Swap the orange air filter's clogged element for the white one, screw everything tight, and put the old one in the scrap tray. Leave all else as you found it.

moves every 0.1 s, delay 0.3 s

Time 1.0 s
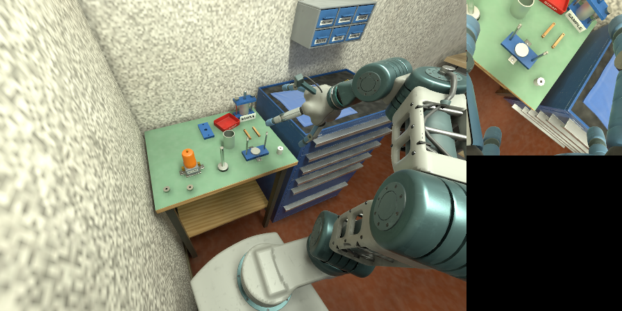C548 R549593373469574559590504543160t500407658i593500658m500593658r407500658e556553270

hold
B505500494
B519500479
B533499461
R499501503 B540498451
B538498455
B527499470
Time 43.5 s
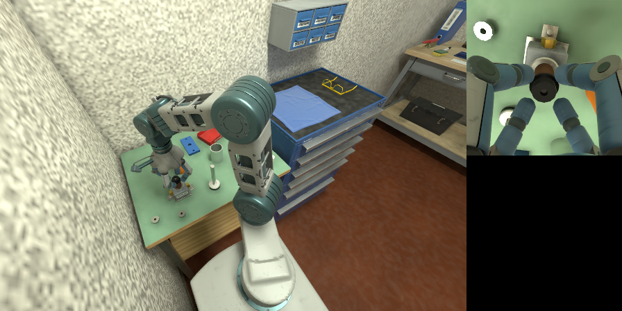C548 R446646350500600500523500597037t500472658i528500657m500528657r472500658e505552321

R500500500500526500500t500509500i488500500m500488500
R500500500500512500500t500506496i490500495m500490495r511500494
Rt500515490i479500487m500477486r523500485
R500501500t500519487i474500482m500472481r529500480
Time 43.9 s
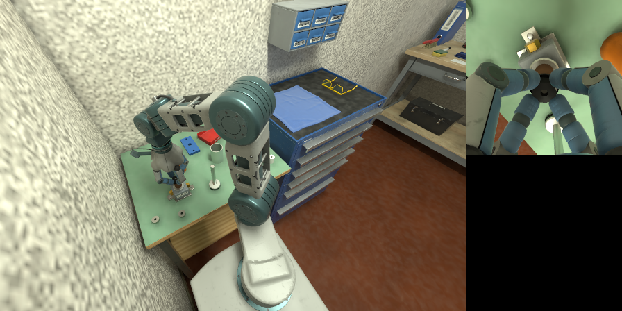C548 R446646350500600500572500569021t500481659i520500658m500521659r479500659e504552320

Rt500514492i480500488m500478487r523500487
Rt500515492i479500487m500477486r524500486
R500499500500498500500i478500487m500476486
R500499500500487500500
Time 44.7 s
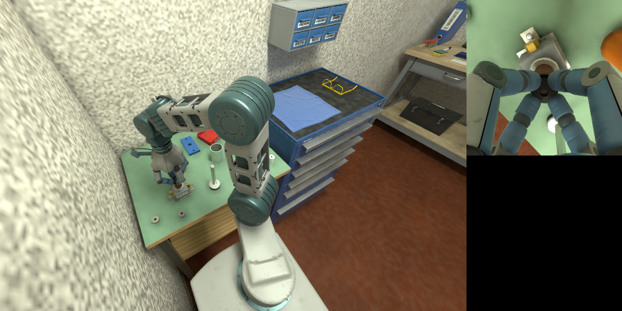C548 R446646350500600500560500580019t500482656i519500657m500519657r481500657e504552320

R500499500499447500500t500522487i469500479m500467477r534500477
R500499501499447500500
R500499501500448500500
R500499500500448501500
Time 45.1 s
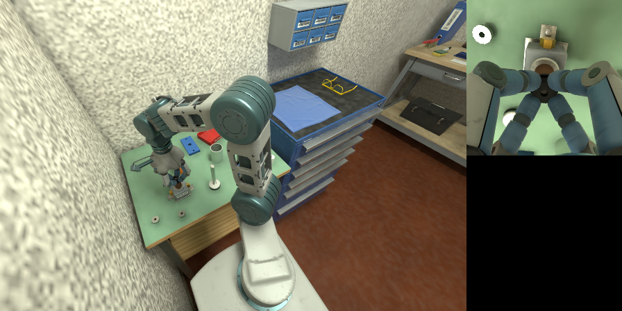C548 R446646350500600500490500600018t500482656i518500656m500519657r481500657e505552321

R500499500500447500500
R499499501500447500500
R499499501500448500500
R499499500500448500500
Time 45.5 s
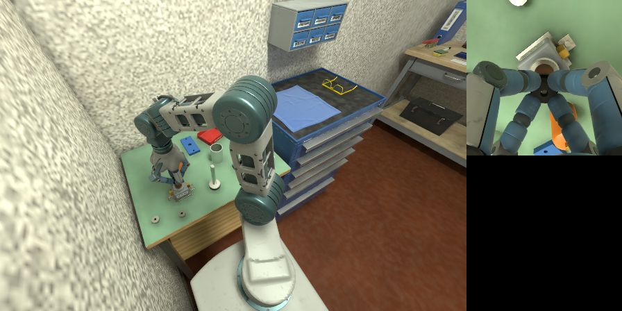C548 R446646350500600500423500564018t500482656i518500656m500519657r481500657e506552322

R499499500500447500500
R499499500500447500500
R499499500500448500500
R499499500500448500500
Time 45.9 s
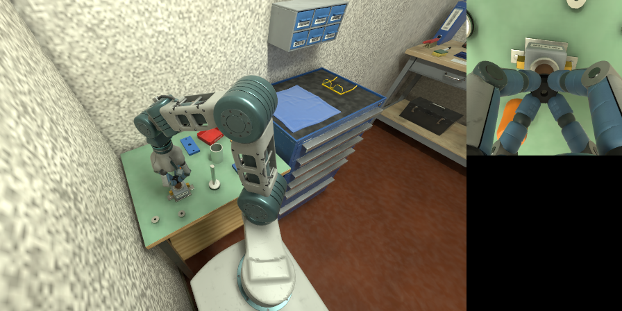C548 R446646350500600500400500491018t500482656i518500656m500519657r481500657e506553323

R499498500500447500500
R499499500500447500500
R499499500500447500500
R499499500500447500500
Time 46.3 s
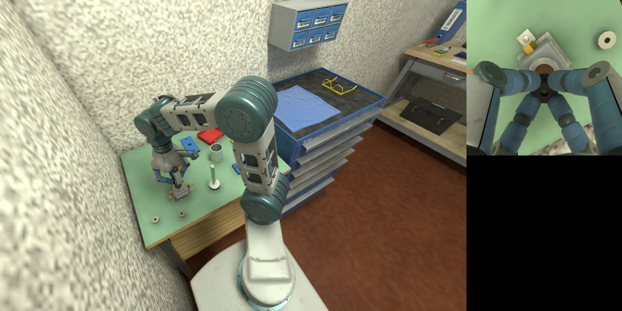C548 R446646350500600500435500424018t500482656i518500656m500519657r481500657e506553323

R499499500500448500500
R499499500500448501500t500521488i469499479m499467477r534499476
R499499500500449501500
R499499500501456500500
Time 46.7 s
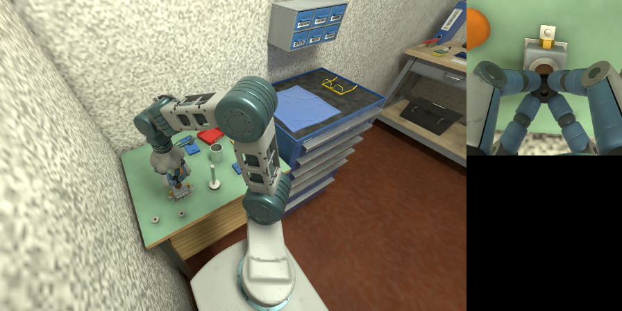C548 R446646350500600500507500400018t500482656i519500656m500519657r481500657e506553324

R499499500501466500500t500516491i476499485m499474484r527499484
R499499500500481500500t500506498i491500496m500491496r510500496
R500499500500495500500t500499500i501500500m500501500r499500500
R500499500500504500500t500497500i503500500m500503500r497500500e503503501
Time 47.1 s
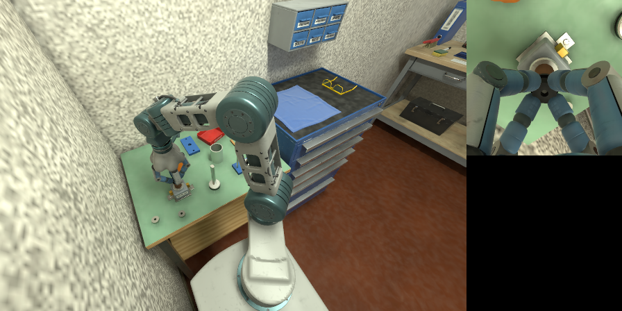C548 R446646351500600500566500425018t500482656i519500656m500519657r481500657e507554324

R500499499500509500500t500495500i505500500m500504500r495500500
R500499500500518500500t500492500i507500500m500507500r492500500
R499500500500529500500t500492500m500506500
R500501500500542500500t500496500m500504500r496500500
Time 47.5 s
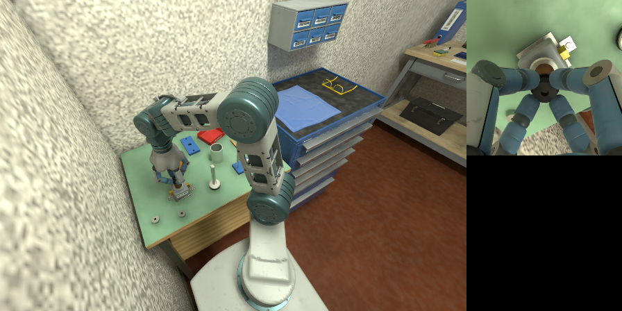C548 R446645350500600500565500424025t500478657i522500657m500522657r478500657e507554324

R501500500500551500500
R500500500500555500500t500501501
R500500500500555500500
R500500500500555500500
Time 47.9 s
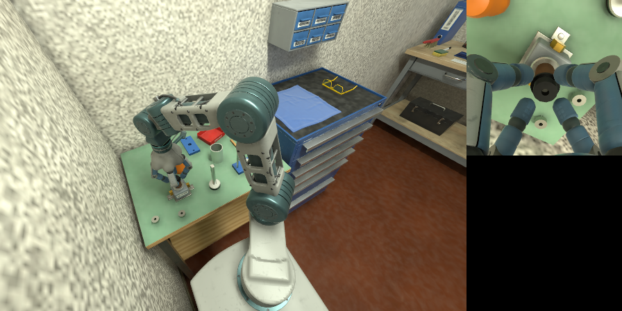C548 R446646350500600500513500401037t500472657i528500657m500528657r472500658e507554324

R500500500500556500500
R500500500500556500500
R500500500500555500500
R501500500500555500500
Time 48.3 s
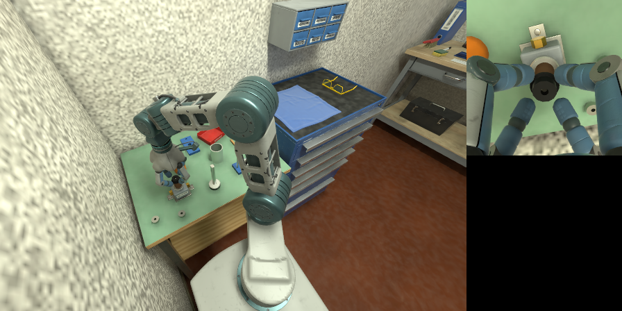C548 R445646350500600500436500423036t500472658i528500657m500528657r472500658e507553323

R500500500500556500500
R500500500499556500500
R500500500499555500500e500500501
R500500500500555500500
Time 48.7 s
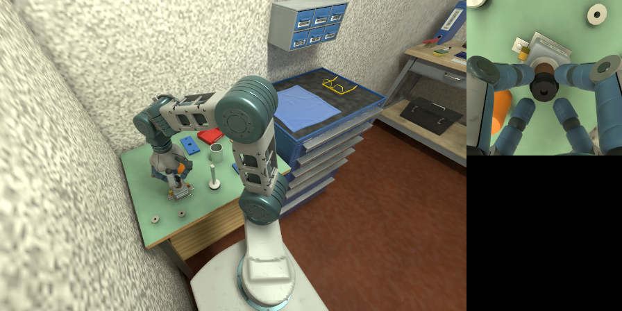C548 R446646350500600501400500495036t500472658i528500657m500528657r472500658e506553322

R500500500500556500500
R500500500500556500500
R500499500500555500500
R500500500500555500500
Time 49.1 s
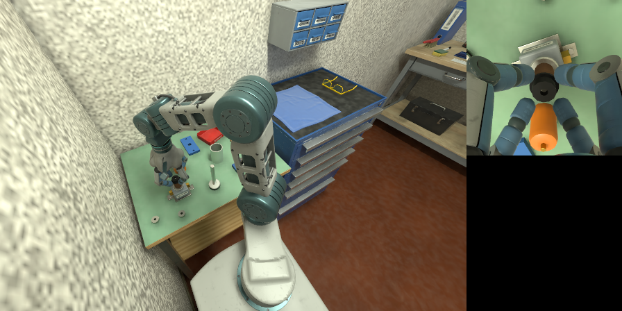C548 R446646350500600500428500570036t500472658i528500657m500528657r472500658e505552322

R500500500500556500500
R500500500500556500500e501499499
R500500500500554500500t500507500i495500500m500495500r506500500
R501500501500546500500t500513500i489500500m500488500r512500500
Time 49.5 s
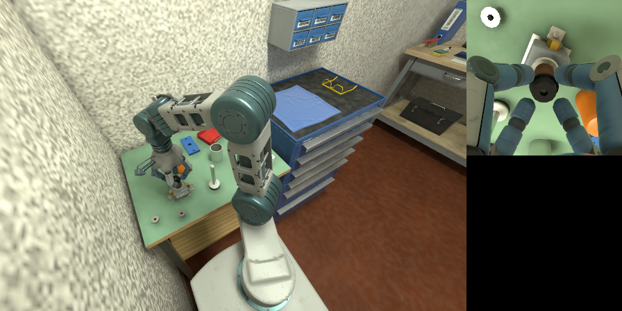C548 R446646350500600500502500600036t500472658i528500657m500528657r472500658e505552321

R500500500500535500500i489500500r512500500
R500499500500520500500t500506499i493500500m500495500r506500500
R500500500i499500500r503500499
R500501500501501500500t500512494i487500493m500485492r515500492
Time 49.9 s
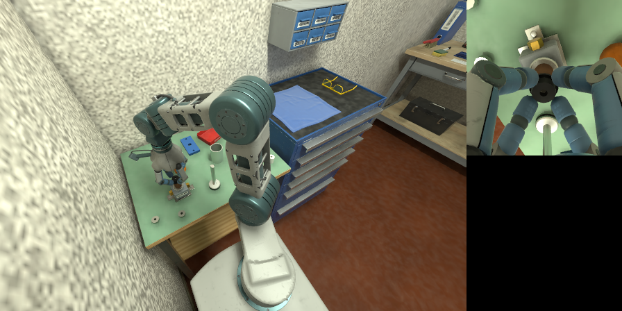C548 R446646350500600500565500576022t500481659i521500658m500521658r479500658e505552320

Rt500519490i476500486m500474485r526500485
Rt500523487i471500481m500468480r532500480
Rt500523486i470500480m500468479r533500479
Rt500524485i469500479m500466478r534500477
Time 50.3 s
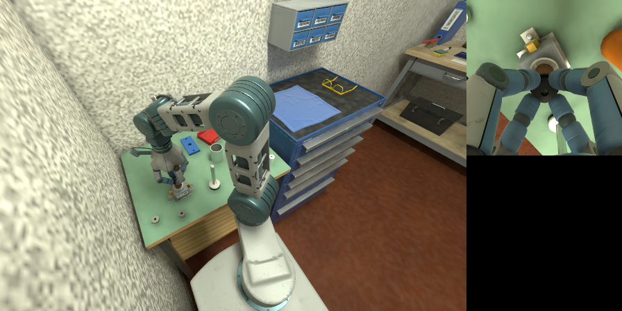C548 R446646350500600500570500572020t500482658i519500657m500520658r480500658e504552320

R500499501500493500500t500525485i467500478m500465476r535500476
R500499501500481500500m500464476r536500475
R500499501500468500500i467500477
R500499501500457500500
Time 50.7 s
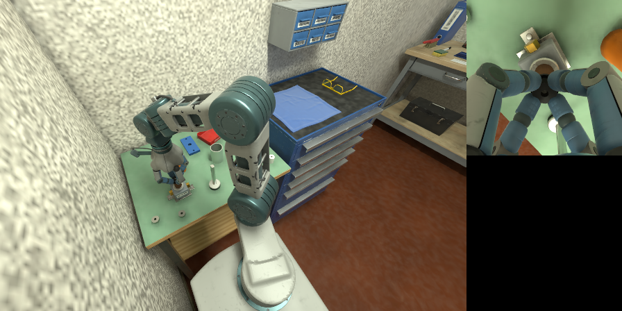C548 R446646350500600500567500574018t500482657i518500657m500520657r481500658e504552320

R500499501500450500500
R500499501500448500500
R500499501500448500500
R500499501500448500500
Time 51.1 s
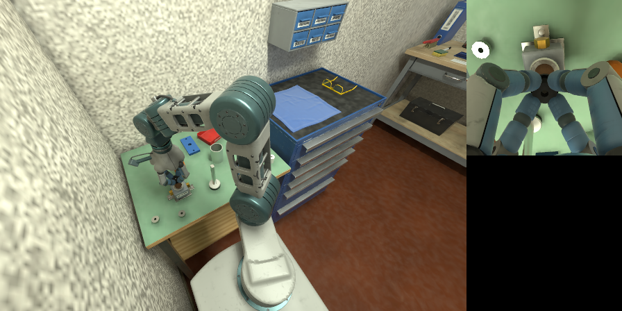C548 R446646350500600500515500599018t500482658i518500657m500519657r481500658e505552321

R500499501500448500500
R500499501499448500500
R499499501499448500500
R499499501500448500500
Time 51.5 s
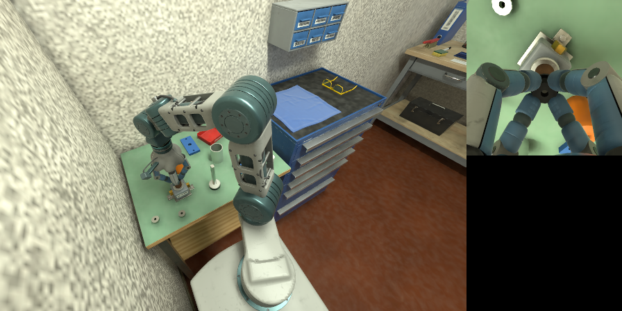C548 R446646350500600500442500582018t500482658i518500657m500520657r481500658e506552322

R499499501500448501500
R499499501500448501500
R499499501500448500500
R499499501500448500500
